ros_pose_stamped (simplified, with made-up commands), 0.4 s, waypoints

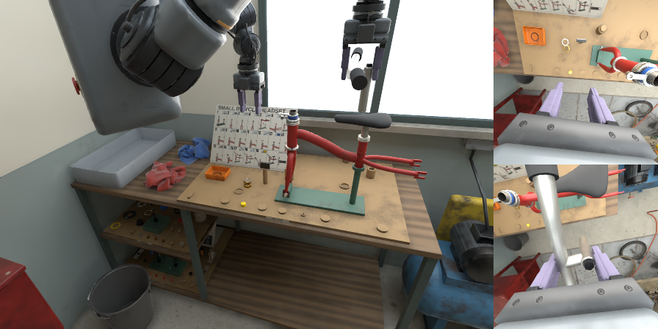R 514 -240 539, 0 0 -100, 64 -77 0, 61. L 390 90 391, 1 0 -100, 56 -83 1, 48. Base. Camera -79 -694 698, 42 75 -50, 85 -52 -6
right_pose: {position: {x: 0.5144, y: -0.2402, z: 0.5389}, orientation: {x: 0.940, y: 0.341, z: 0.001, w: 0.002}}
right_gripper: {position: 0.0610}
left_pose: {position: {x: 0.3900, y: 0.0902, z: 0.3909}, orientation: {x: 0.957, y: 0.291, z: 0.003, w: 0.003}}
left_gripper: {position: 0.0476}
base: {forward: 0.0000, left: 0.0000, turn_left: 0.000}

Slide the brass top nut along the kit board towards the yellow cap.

right_pose: {position: {x: 0.5148, y: -0.2403, z: 0.5407}, orientation: {x: 0.940, y: 0.341, z: 0.001, w: 0.002}}
right_gripper: {position: 0.0510}
left_pose: {position: {x: 0.3813, y: 0.0947, z: 0.2936}, orientation: {x: 0.812, y: 0.583, z: 0.000, w: -0.001}}
left_gripper: {position: 0.0481}
base: {forward: 0.0001, left: 0.0002, turn_left: 0.000}
